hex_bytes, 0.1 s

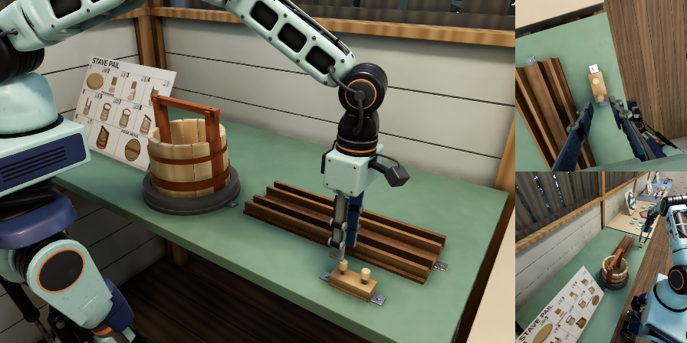R 150 450 609, -2 100 0, -59 -1 -81, 38. Base. Camera 545, 0 45 89, 100 1 0

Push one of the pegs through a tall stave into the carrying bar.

800800800800800800B95800800800
